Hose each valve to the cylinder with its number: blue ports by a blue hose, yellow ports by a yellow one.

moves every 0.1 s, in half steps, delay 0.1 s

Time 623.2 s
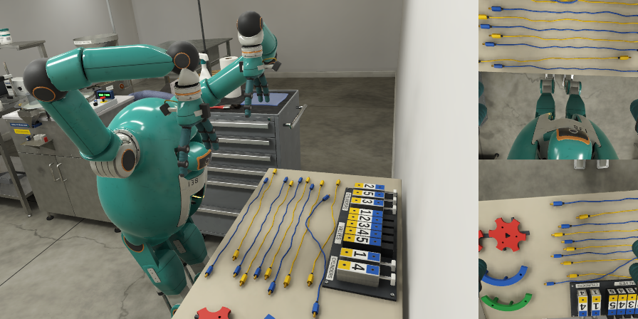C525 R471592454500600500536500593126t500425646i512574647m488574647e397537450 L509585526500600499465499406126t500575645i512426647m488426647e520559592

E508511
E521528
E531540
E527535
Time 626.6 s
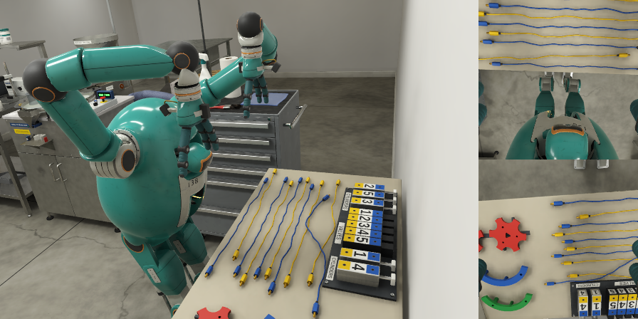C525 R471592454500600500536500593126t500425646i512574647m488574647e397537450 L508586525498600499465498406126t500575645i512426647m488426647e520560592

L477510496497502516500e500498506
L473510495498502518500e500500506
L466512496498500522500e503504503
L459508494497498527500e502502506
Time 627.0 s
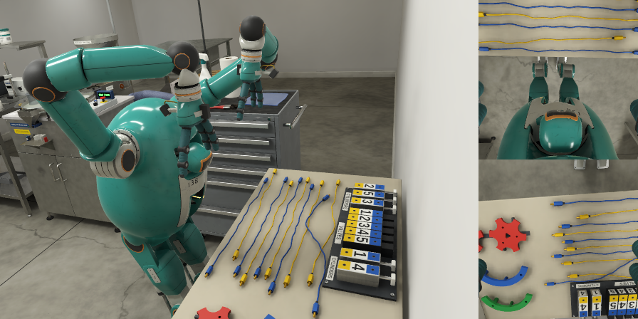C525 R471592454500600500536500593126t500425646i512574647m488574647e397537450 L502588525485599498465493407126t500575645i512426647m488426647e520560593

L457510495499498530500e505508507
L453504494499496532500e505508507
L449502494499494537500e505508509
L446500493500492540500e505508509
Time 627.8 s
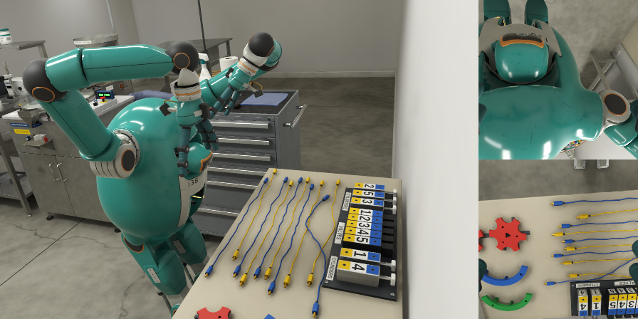C525 R471593454500600500536500593126t500425646i512574647m488574647e397537450 L479586521435575493484477404126t500575645i512426647m488426647e522563597

L457460482506478555500e506510515
L464454477509476559500e506512515
L476450471514472559500e507514512
L489444466517470562500e506512515
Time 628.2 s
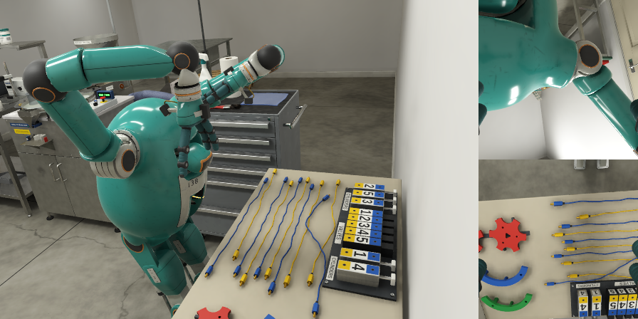C525 R471592454500600500536500593126t500425646i512574647m488574647e397537449 L469576516411543483510483402126t500575645i512426647m488426647e523565599

L506446459518468564500e506514517
L521446454523464566500e506514517
L539450449527462567500e504514518
L558460444530462568500e506516517
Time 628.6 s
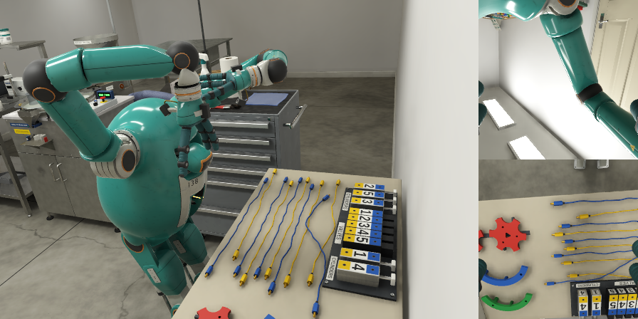C525 R471592454500600500536500593126t500425646i512574647m488574647e397537449 L470565508406507466535506406126t500575645i512426647m488426647e524567603

L573472443532460569500e504514518
L589492441537458571500e506518517
L601506445539460571500e503512520
L611532450544460571500e504516518
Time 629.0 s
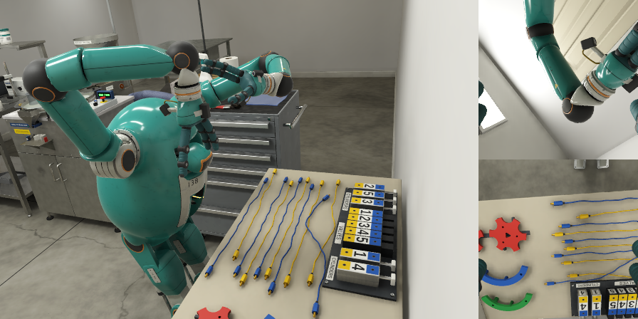C525 R471592454500600500536500593126t500425646i512574647m488574647e397537450 L489559493430474433546555430126t500575645i512426647m488426647e525570606

L617552454546460572500e503516520
L621574463549460573500e503514518
L622602473553460574500e503514518
L620628485557460573500e503516518
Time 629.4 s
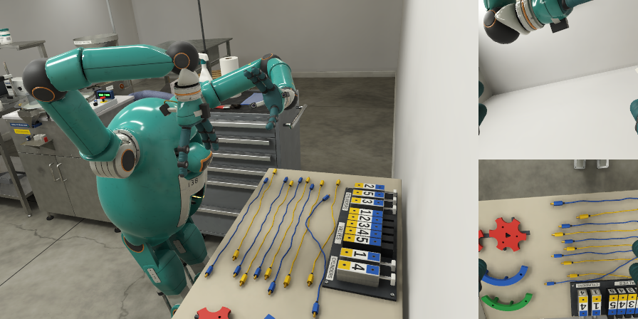C525 R471592454500600500536500593126t500425646i512574647m488574647e397537450 L512570484465473410525590464126t500575645i512426647m488426647e526573610

L617648499563458570500e502514516
L603656513564460562500e502512512
L585650526561464550500e504512505
L570628533559470538500e503506501
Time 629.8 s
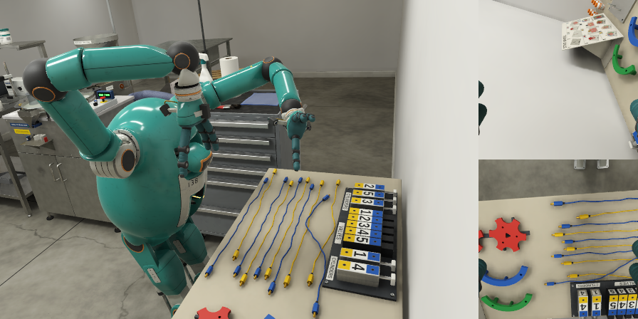C525 R471593454500600500536500593126t500425646i512574647m488574647e397537450 L539606484503515401474596514126t500575645i512426647m488426647e527577613

L560612540555476528500e502502493
L557594543552478519500e500500489
L549580546551484515500e501502487
L545568551547486512500e501500487
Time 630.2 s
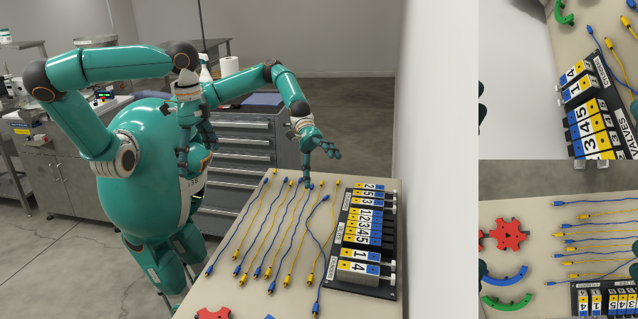C525 R471592454500600500536500593126t500425646i512574647m488574647e397537450 L551628492512550414454579540126t500575645i512426647m488426647e527579613

L540560555545486511500e503502486
L536548557544486509500e503500486
L530542557542486510500e503502486
L526534557538486511500e501502487
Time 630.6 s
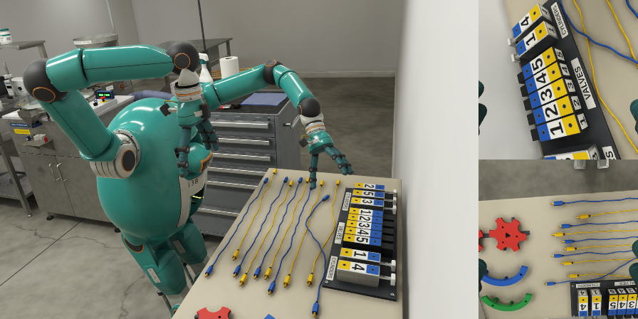C525 R471592454500600500536500593126t500425646i512574647m488574647e397537450 L560642505515577438443558558126t500575645i512426647m488426647e528580610

L520526559536488510500e500502489
L515522558534490511500e500502489
L512520555532490511500e502504489
L508514550529490510500e501502491
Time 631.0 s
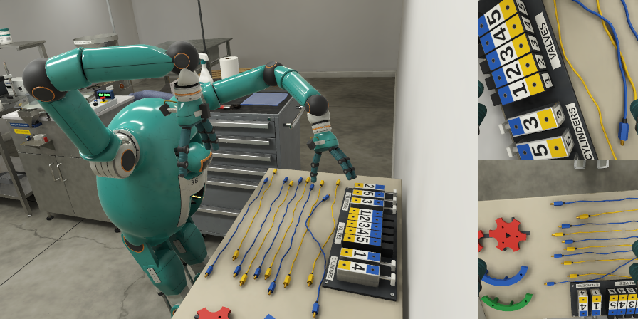C525 R471592454500600500536500593126t500425646i512574647m488574647e397537450 L565649520512593465432533566126t500575645i512426647m488426647e528580608

L506510549527492509500e501502491
L504504545522492509500e500500494
L500504540521492509500e502502493
L499504537520494507500e502504493
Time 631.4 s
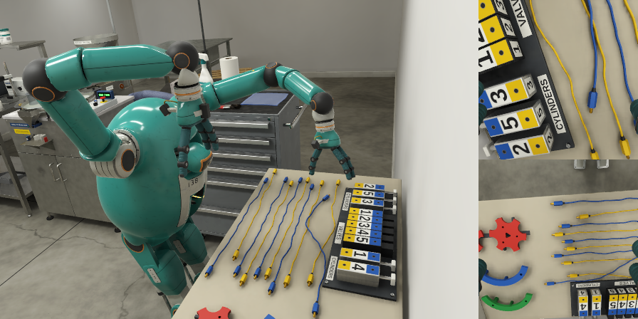C525 R471592454500600500536500593126t500425646i512574647m488574647e397537450 L566651531507598484426516566126t500575645i512426647m488426647e528581606

L499502530518496508500
L499496526514496508500
L498500522511496507500
L500498517508496504500
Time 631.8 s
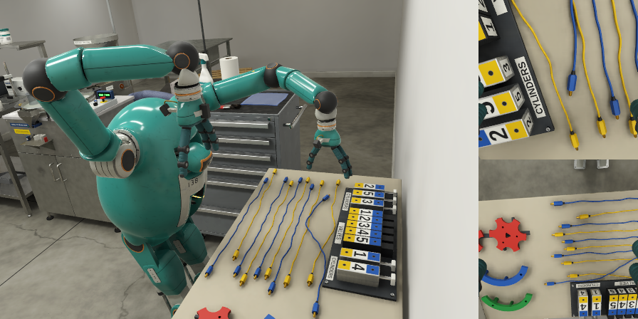C525 R471592454500600500536500593126t500425646i512574647m488574647e397537450 L566651538501600496423504564126t500575645i512426647m488426647e529581605

L500500511507498502500
L498500507
L499500503
hold
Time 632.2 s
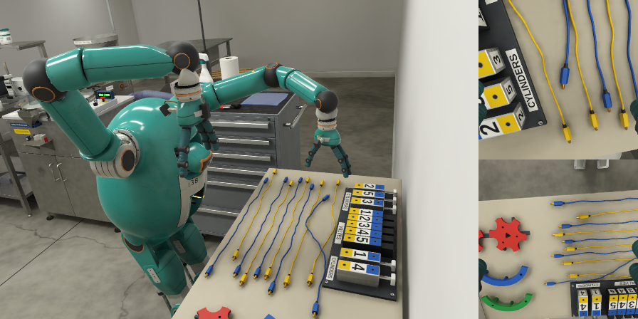C525 R471592454500600500536500593126t500425646i512574647m488574647e397537450 L565651540500600500423500563126t500575645i512426647m488426647e529581605

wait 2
R503500501502498499500
R503500501507496495500
R505500502512496491500e491506493
R510500503515494490500
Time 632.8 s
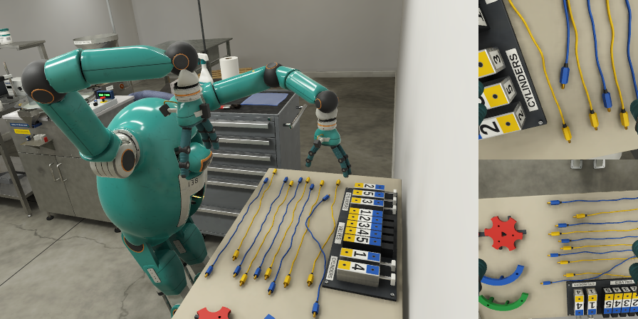C525 R472592454502600503534496594126t500425646i512574647m488574647e397537449 L565651540500600500423500563126t500575645i512426647m488426647e529581605

R513498506518490487500e487510488
R517494506523488481500e482512485
R522492507525486476500e480516482
R526488505529486470500e478522476
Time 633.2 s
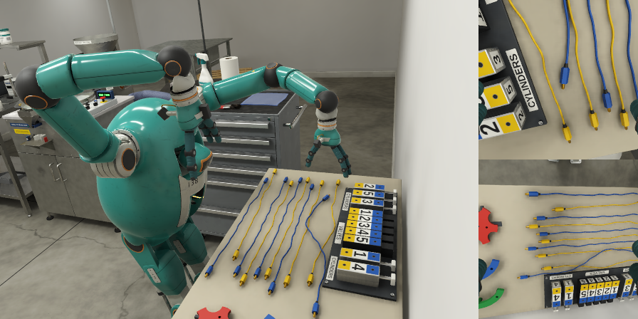C525 R475592456513597519525478594126t500425646i512574647m488574647e394539446 L565651540500600500423500563126t500575645i512426647m488426647e529581605

R530484501532486465500e477526472
R535476497531486458500e476528471
R540470493532486454500e477532468
R542464486530490450500e478536465
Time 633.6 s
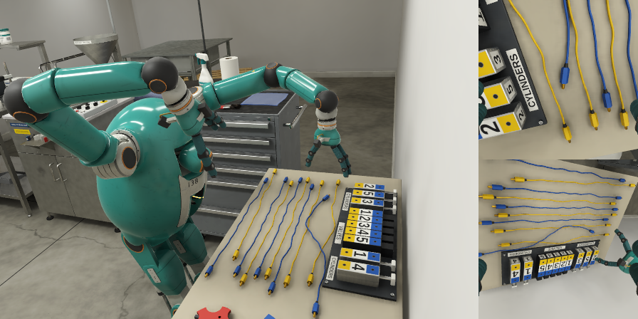C525 R483587457536583543505452588126t500425646i512574647m488574647e389545441 L565650540500600500423500563126t500575645i512426647m488426647e529581605

R545460477531496446500e480542463
R549456465529500442500e482546462
R549458449527506441500e487550460
R551460436524512440500e490552461
